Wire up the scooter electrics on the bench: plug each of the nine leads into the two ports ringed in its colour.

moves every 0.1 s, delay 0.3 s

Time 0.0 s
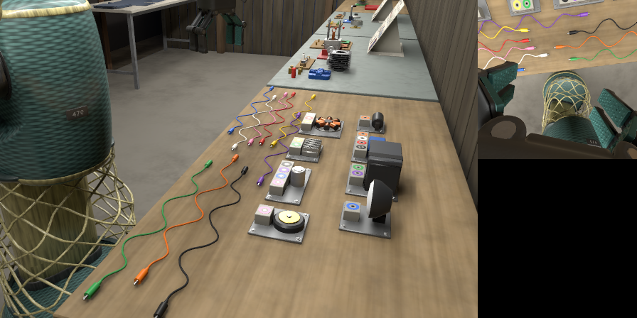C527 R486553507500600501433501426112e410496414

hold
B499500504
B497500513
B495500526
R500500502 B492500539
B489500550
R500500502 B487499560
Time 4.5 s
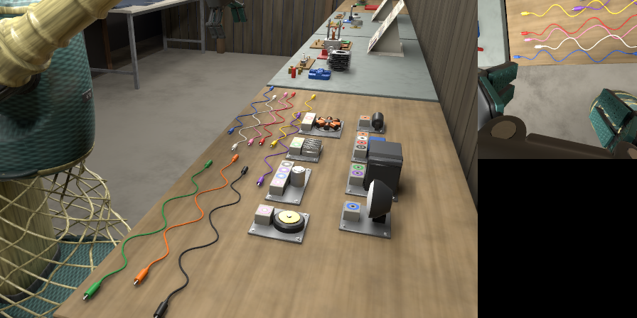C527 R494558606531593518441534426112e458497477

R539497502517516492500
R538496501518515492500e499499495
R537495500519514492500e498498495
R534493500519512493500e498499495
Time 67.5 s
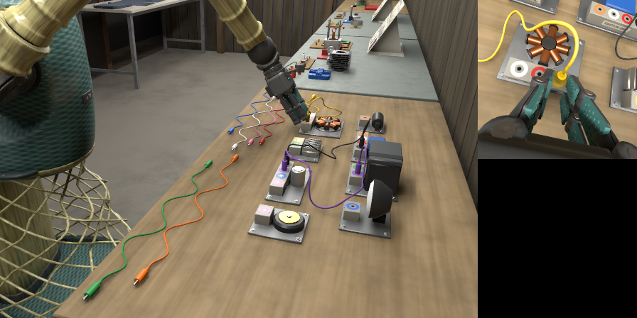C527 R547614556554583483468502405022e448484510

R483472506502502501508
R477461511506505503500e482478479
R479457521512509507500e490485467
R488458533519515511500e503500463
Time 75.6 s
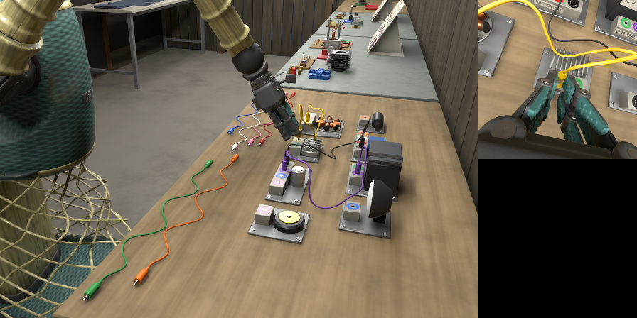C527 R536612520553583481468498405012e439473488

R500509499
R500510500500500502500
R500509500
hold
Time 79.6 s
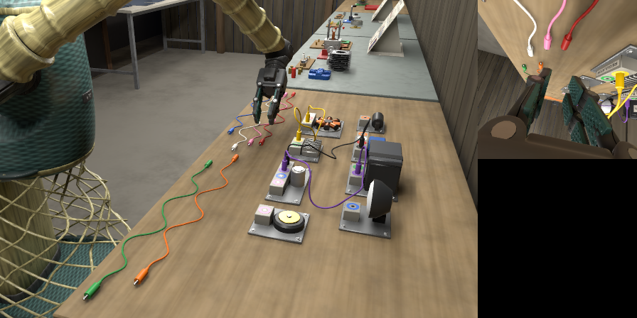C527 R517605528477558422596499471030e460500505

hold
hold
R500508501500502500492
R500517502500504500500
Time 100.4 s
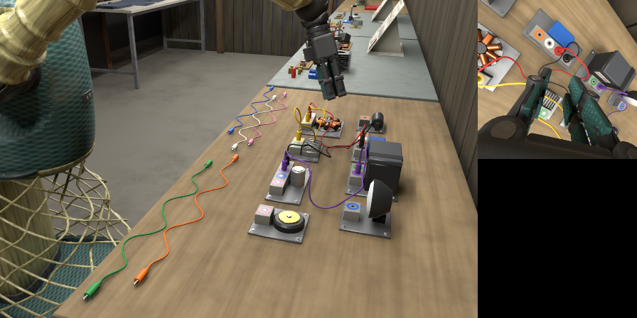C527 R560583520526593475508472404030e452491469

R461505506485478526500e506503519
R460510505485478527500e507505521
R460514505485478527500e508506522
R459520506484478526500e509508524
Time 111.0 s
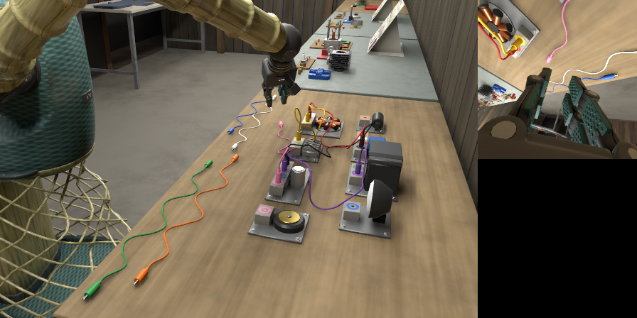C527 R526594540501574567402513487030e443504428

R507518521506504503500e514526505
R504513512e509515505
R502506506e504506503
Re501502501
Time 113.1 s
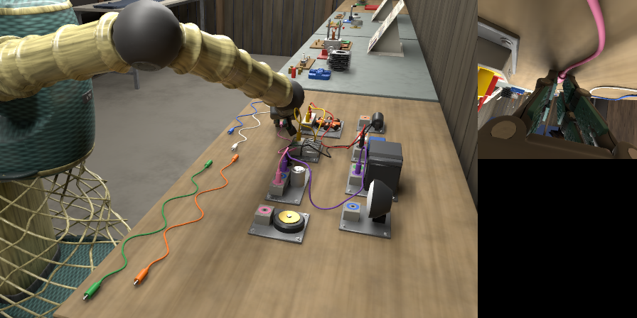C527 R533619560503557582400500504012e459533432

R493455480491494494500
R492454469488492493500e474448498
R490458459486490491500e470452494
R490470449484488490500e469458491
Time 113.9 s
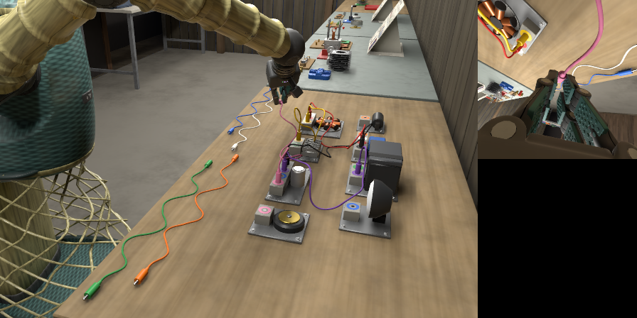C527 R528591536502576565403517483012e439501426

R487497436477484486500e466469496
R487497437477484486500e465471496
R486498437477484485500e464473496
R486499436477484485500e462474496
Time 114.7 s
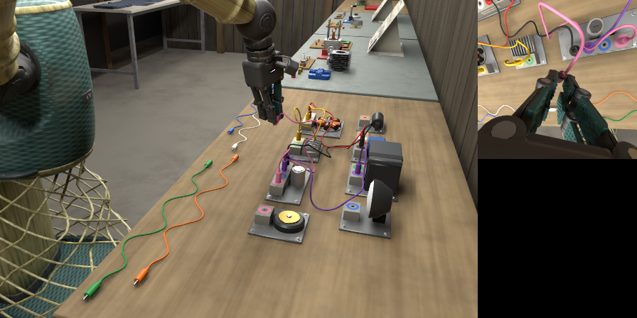C527 R517588482523596513435525428012e408479419

R486505438482488489500e466490492
R487511442485490491500e473494492
R489517448487492492500e482498493
R492523460490494494500
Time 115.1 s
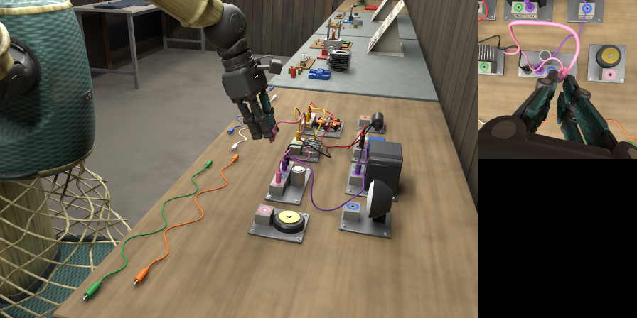C527 R512588458538592495453514413012e396474416

R494525472493495496500
R496520482496497498500
R498512490
R499506497
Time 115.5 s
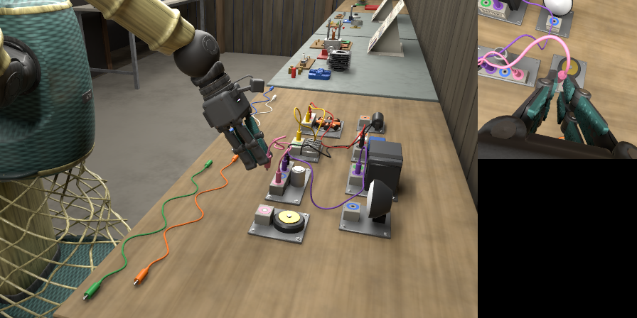C527 R507596434551584483467502406012e388474411

hold
R500500500
hold
R500501500
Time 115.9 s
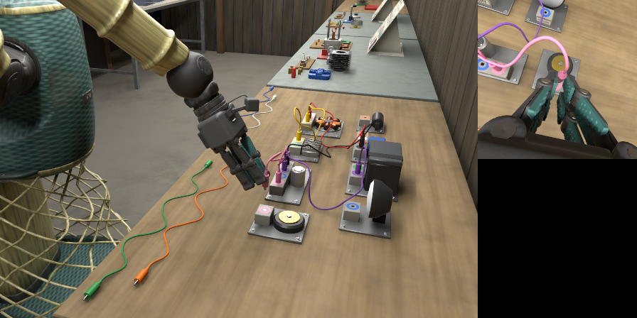C527 R506601430553583482468500405012e388476409

R500507499499500499500
R500513498498500498500
R499517498498500499500
R499518499
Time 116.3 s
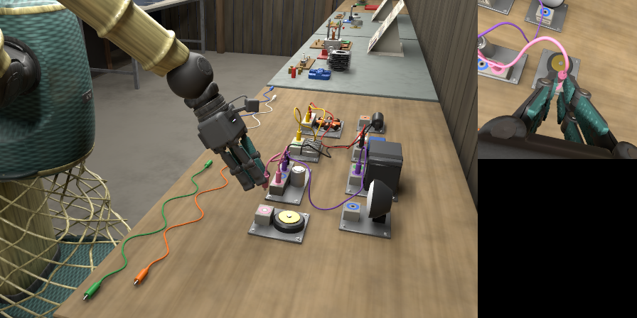C527 R506601430553583482468500405012e389476409

R500515501499500500500
R500511501
R500509500
R500507500
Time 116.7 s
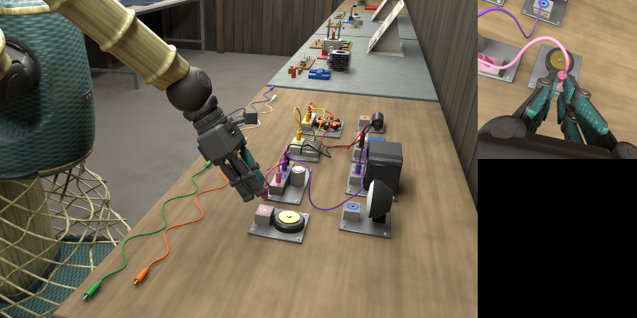C527 R506608429554582480468498405012e392480407

R500506501
R500505501
R499505500
R499506500
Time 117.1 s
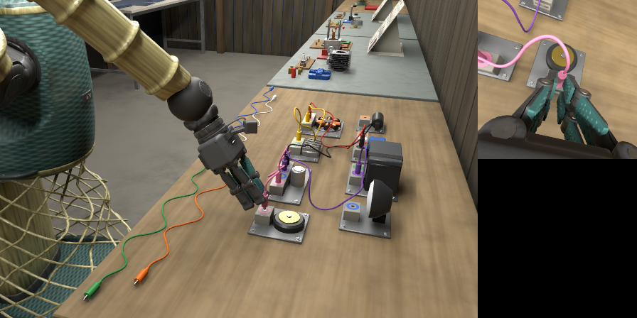C527 R506612429554582480468497405012e395483405

R499506499
R500507499
R500508500
R499508500
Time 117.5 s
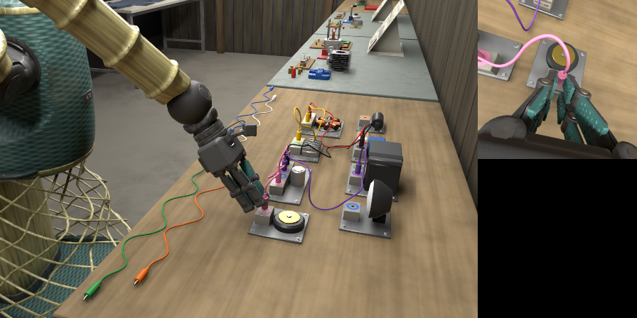C527 R506613429555581479468497405012e395485403

hold
hold
R499504500
R500502500
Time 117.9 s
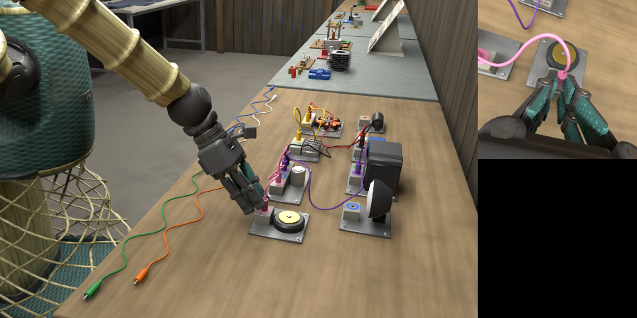C527 R506615429555581479468498405012e395486403

R500500500
R500498500
hold
R499498500
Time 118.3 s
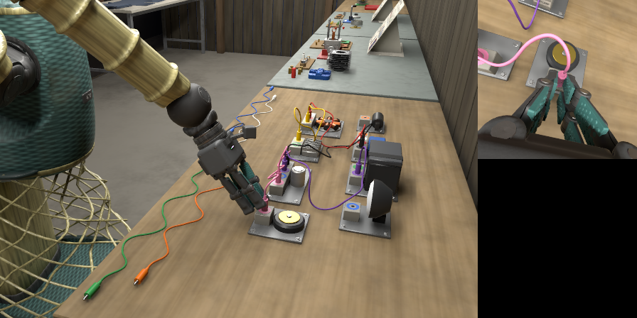C527 R506614429555581480468498405012e395486403

hold
hold
R500499500
hold
hold
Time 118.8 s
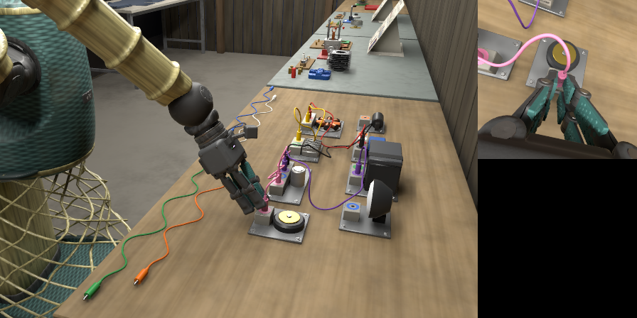C527 R506614429554582480468498405012e395484404

hold
R500500500
hold
hold
hold
R500500500500500500510
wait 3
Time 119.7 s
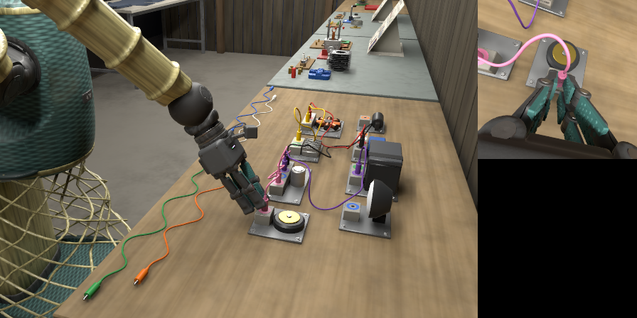C527 R506614429554582480468498405014e395485404

R498497501
R492488503
R485476506501501500508
R478465511505505502500
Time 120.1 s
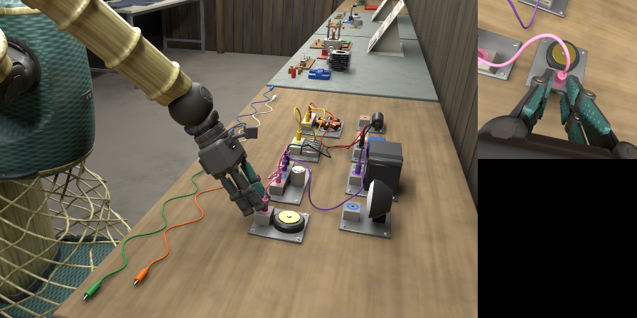C527 R506614429554582480468498405022e395485404

R475460515510509505500e464474513
R480463520516513508500e465496492
R484470525520515510500e473512478
R489479529523517512500e487516479
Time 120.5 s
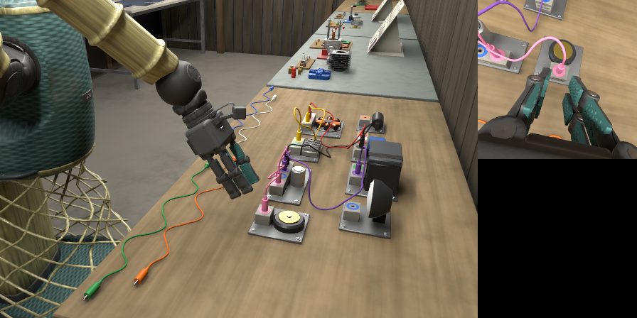C527 R497600434550585483462504408030e382475408

R494485536525519513500e501517483
R499491540526520513500e511520485
R503497538527521513500e516523485
R504502536527520513500e517525484
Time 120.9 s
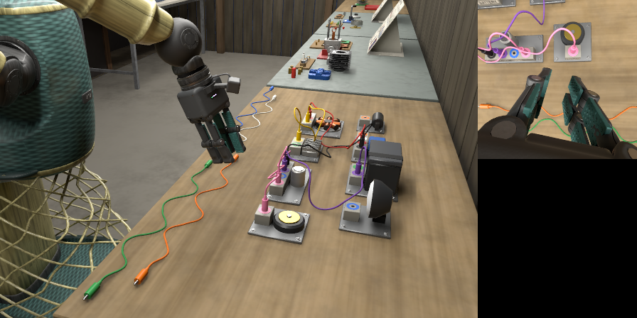C527 R492590446533594502438523425030e376480400

R504503537527520513500e516527484
R504504537527521513500e515528483
R504506537527521513500e514530482
R505509537527521512500e514532482
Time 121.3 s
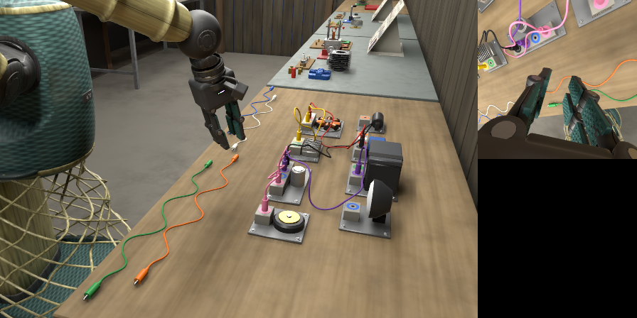C527 R493590461521594527417532455030e381487396

R504513538527521512500
R503517539527520512500e515533486
R503522540526519511500
R502525537522517510500
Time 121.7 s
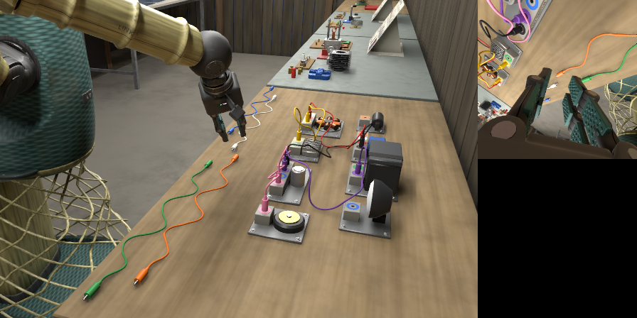C527 R495594479518579559402522500030e389501388

R502525531517513508500
R501519523511508505500
R501513515
R500507508502501500500
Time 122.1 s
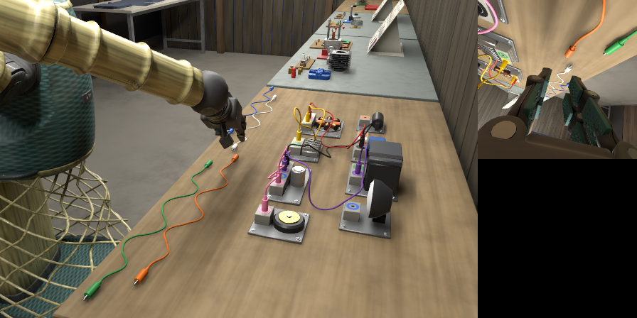C527 R496602493523562575404505526030e395511385

hold
hold
hold
R500502501500501500492
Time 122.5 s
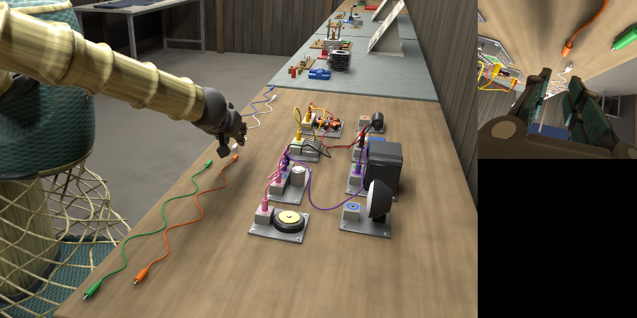C527 R496607499525558578405500531030e401518384

R500510500
R500518499500502500500
R500521499
R500520500
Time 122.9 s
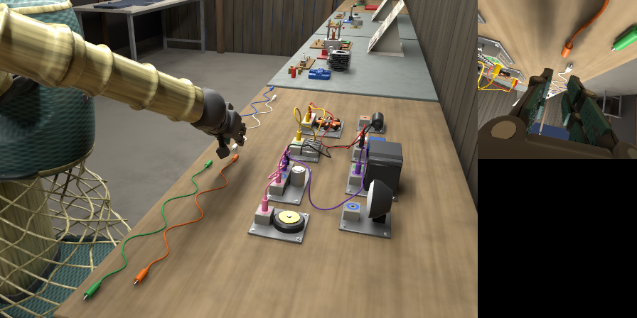C527 R496608499526557578405500532022e401519384

R500516501
R500511500
R500506500
R500502500500500500478
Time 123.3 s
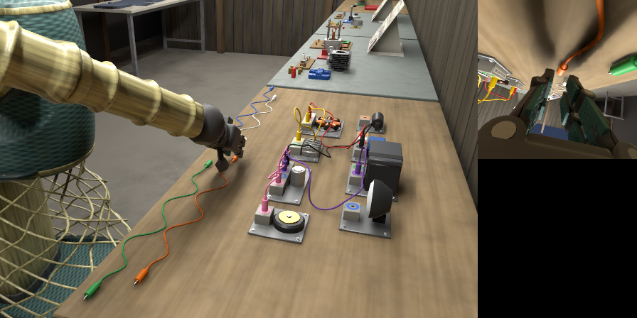C527 R496617499527557577406500533022e403523383

hold
hold
hold
R500499501
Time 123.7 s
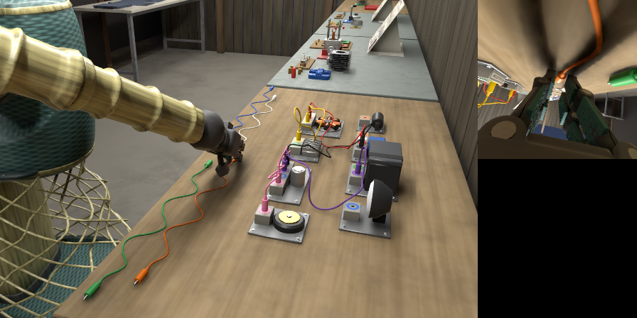C527 R496619498527557577406500533012e404525383

R501489504499499500500e499495501
R502477507498498499500e499483506
R504463511494495497500e501460518
R506453516490492495500e503445528
R510449522486490494500e508438540
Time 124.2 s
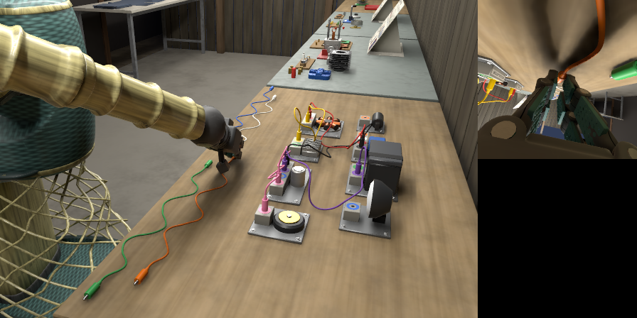C527 R496616499526558577405500532012e404525383

R515450528485488493500e514437549
R522459535484487492500e522443557
R528470539483487492500e529453562
R532481542482486491500e534465564
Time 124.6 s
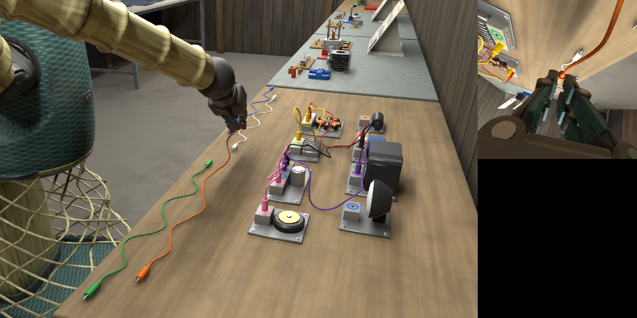C527 R500596507522568570403512519012e406504395

R534489543482485491500e535472567
R534493544481485490500e533475572
R533494545481485490500
R536495544480484489500
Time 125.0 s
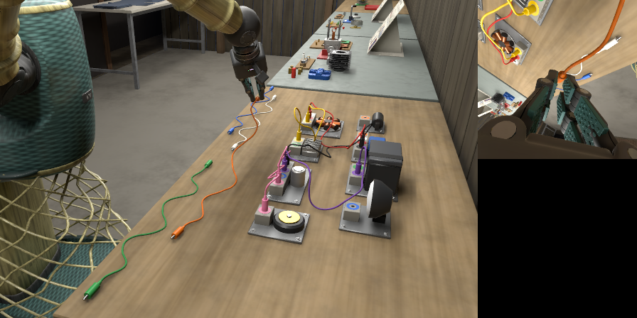C527 R514583527517583552404527489012e421480429

R541496542479483489500
R548497534477482488500e525497576
R556498520476481487500e524506566
R560499500476481487500e522511553
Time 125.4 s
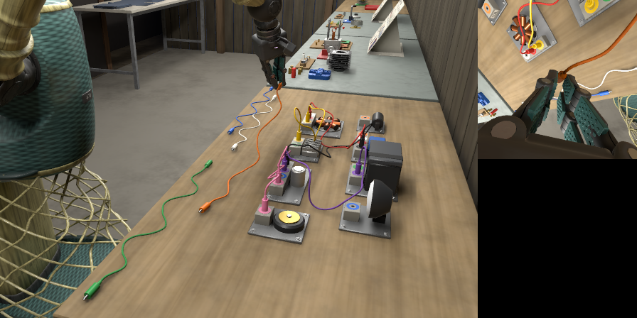C527 R530581546520593530416532457012e434473462

R559501482477481487500e518513538
R557504471478482487500e516514528
R554509467479483488500e517517522
R551517468480485489500e518520520
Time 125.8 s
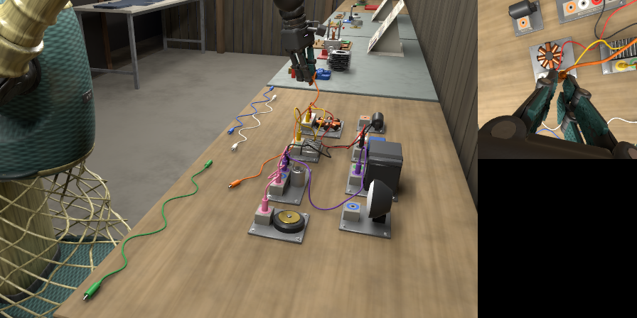C527 R552581550531595507435526428012e442476482

R544528471483487491500
R534533477487490493500
R523534483490492494500
R512528489494495496500
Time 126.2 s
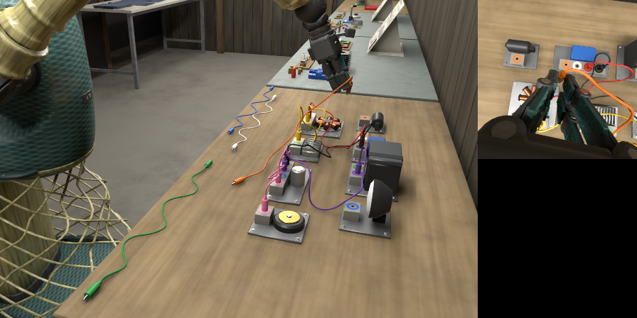C527 R574586538546588488458510410012e450484492

R506519493497498498500
R503510495
R501504497
R500501498
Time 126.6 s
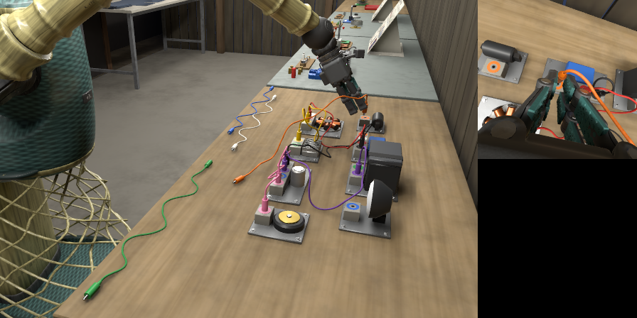C527 R583600532553583482468500405012e456493500

hold
hold
hold
hold
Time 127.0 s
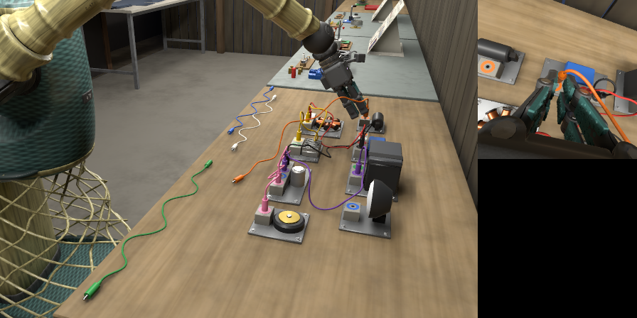C527 R584601531553583482468500405012e457494500

hold
hold
hold
R500507499e502503500
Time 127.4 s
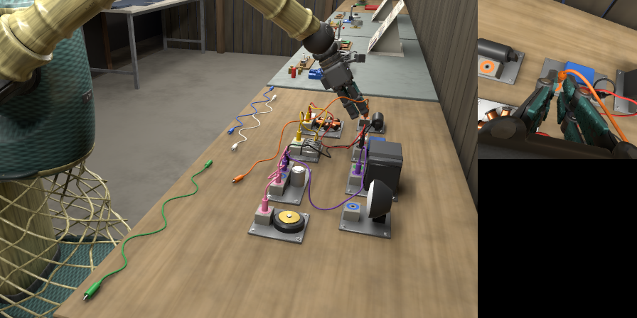C527 R584601531553583482468500405012e457494500

R499514499499500500500e504506503
R499518499e505507506
R499517500499500499500e504506507
R499514500499500499500
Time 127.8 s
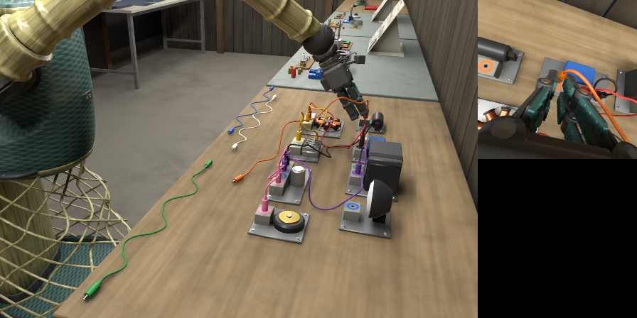C527 R584604531553583482468499405012e458495500

R500512500
R500509500
R500508500
R500507501
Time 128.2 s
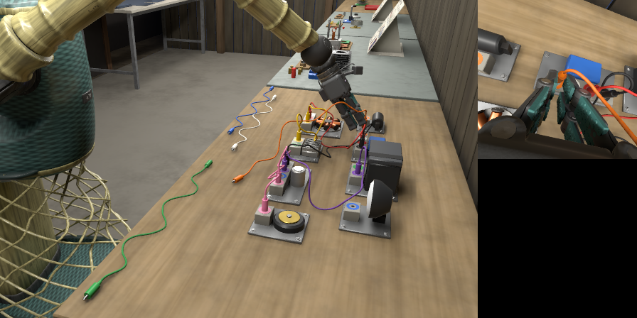C527 R583610531554582481468498405012e459497502

R500507501
R499509501
R499511500
R500512499
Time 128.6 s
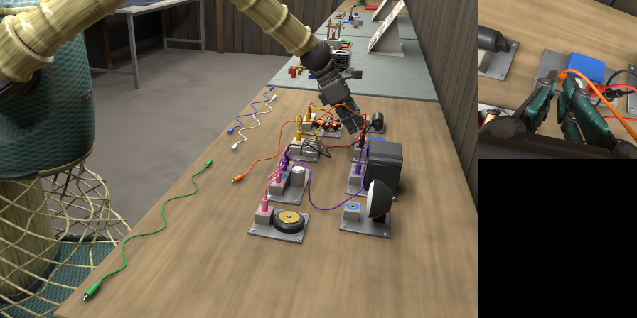C527 R584612531555581480468498405012e459499504

R501514499
R500516500
R500517500
R500515501
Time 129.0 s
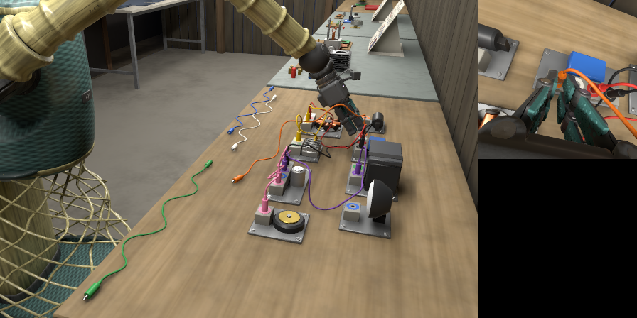C527 R583613531556581480468499405012e459499506

R500512500
R500507500
R500502500
R500499500
